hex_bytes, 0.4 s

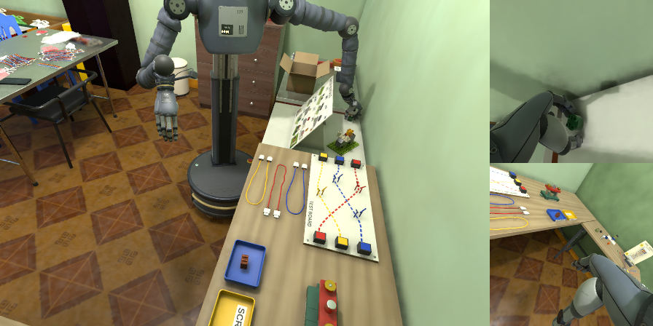R -225 584 821, 0 100 0, 18 0 -98, 96, tips 15 -12 123, 21 106 124, 4 106 125, -13 107 122, -28 104 102. L 691 825 1375, -3 99 13, -98 0 -19, 41, tips 15 -19 124, 24 -75 125, 6 -75 125, -10 -41 66, -21 -39 60. Base. Camera 845, 4 67 74, 100 -7 0

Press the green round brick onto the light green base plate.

8008008008008008000008008008008008008008008008008008008008008008007F37E67FF800800800B447FF79080080086180080086E801800800800800800800800800800
